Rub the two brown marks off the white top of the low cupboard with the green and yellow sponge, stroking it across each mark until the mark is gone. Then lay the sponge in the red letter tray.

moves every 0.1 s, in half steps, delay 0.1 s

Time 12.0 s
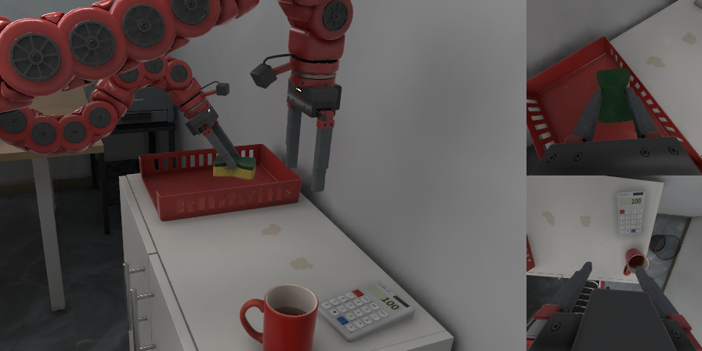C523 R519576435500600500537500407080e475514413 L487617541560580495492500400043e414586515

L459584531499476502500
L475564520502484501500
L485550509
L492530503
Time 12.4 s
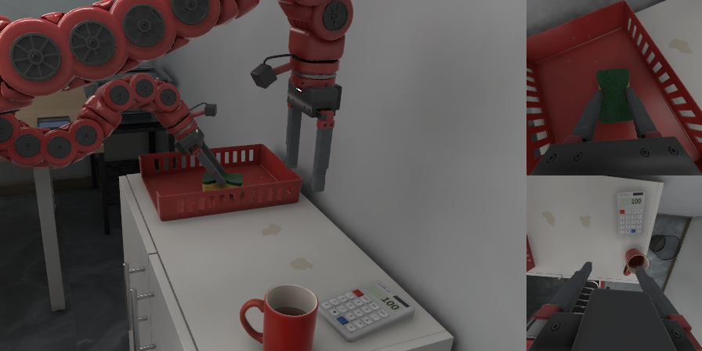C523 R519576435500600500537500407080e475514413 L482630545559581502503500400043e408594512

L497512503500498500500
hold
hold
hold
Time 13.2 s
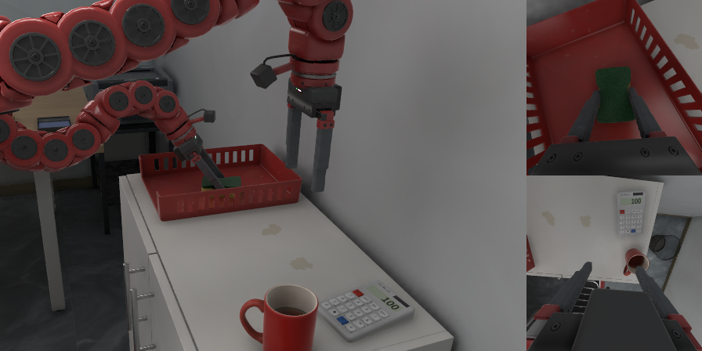C523 R519576435500600500537500407080e475514413 L482632545559580502504500400064e407595512

hold
hold
hold
L496488500
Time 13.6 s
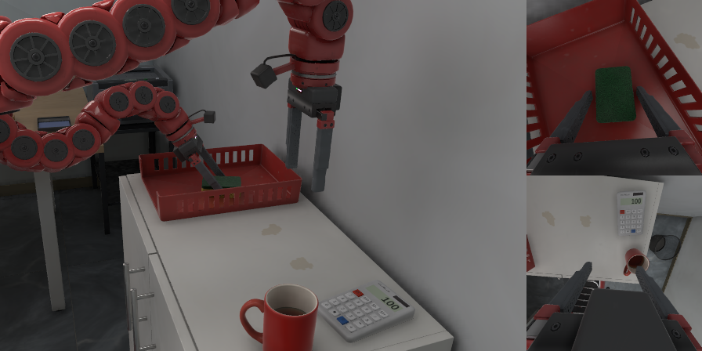C523 R519576435500600500537500407080e475514413 L482632545559580502504500400080e407595512

L488474502
L477454499
L464432498
L460426499e497476507
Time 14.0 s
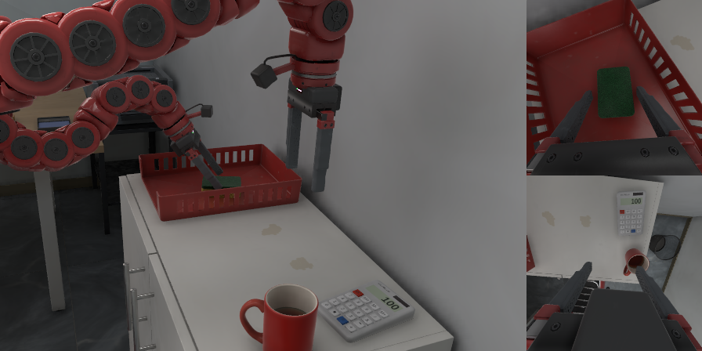C523 R519576435500600500537500407080e475514413 L480627545560580502504500400080e407594512

L463434500e504472502
L468448500500500500500e522454472
L471456501e534436449
L470460499e536426443
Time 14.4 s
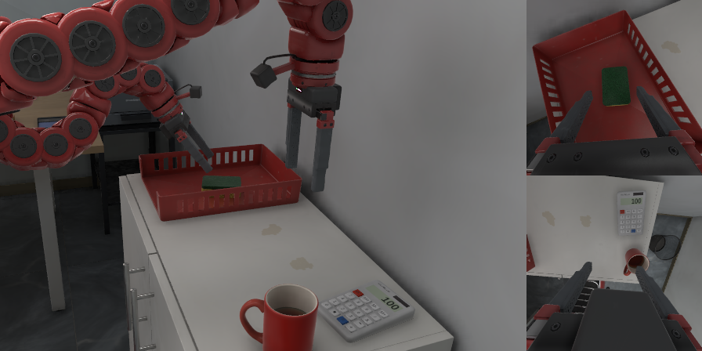C523 R519576435500600500537500407080e475514413 L473616545560580503504500400080e409586508

R498498499 L468458498e535418452
L457442500e531396450
L447432498e530374454
L448438496e523386466
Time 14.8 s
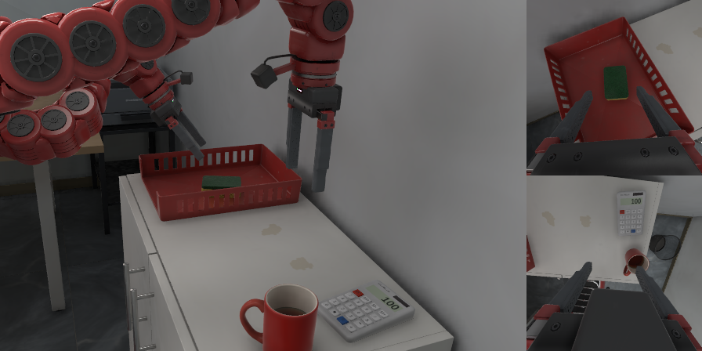C523 R519576435500600500537500407080e475514413 L467607545561580503505500400080e414570499

L459450494e514414477
L476472496e508450490
L487486499
hold
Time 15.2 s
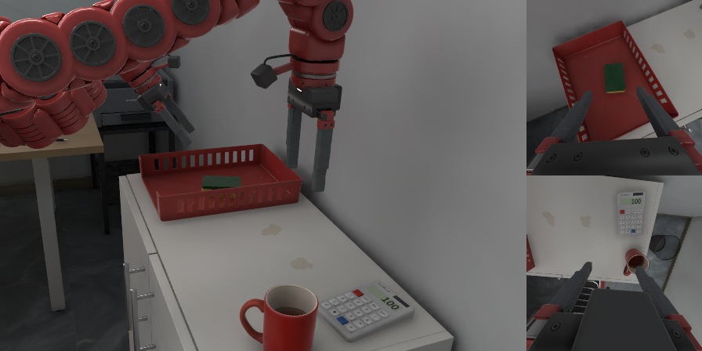C523 R519576435500600500537500407080e475514413 L462600544560580503504500400080e416558496

L496498500499500502500
hold
hold
hold
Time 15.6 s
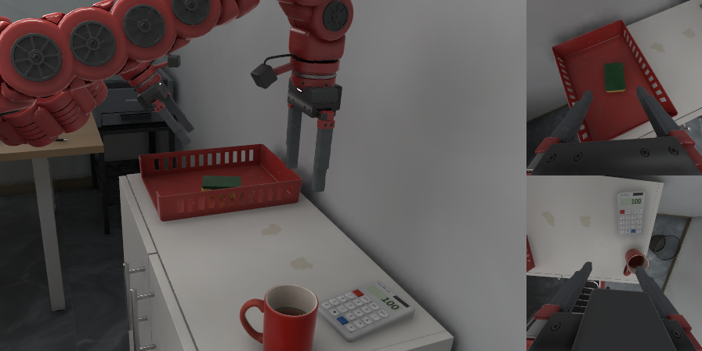C523 R519576435500600500537500407080e475514413 L462600544559580502504500400080e416558496

L497498501
hold
hold
hold
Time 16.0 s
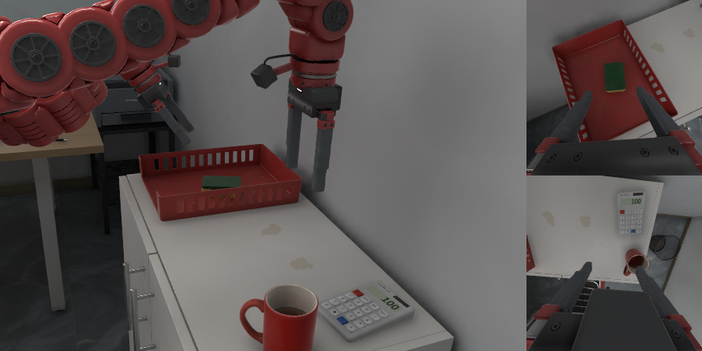C523 R519576435500600500537500407080e475514413 L462600544559580502504500400080e416558496

hold
hold
hold
hold
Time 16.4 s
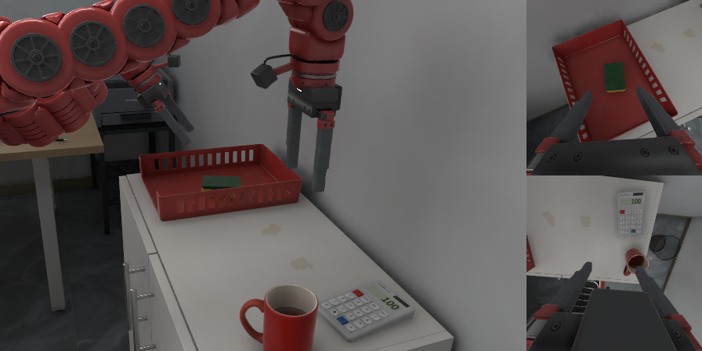C523 R519576435500600500537500407080e475514413 L462600544559580502504500400080e416558496

hold
hold
hold
hold
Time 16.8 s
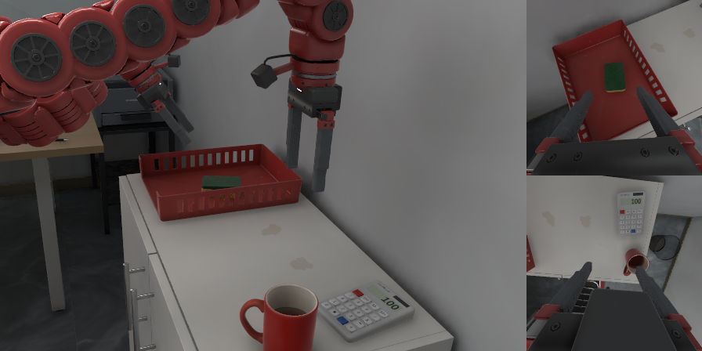C523 R519576435500600500537500407080e475514413 L462600544559580502504500400080e416558496

done
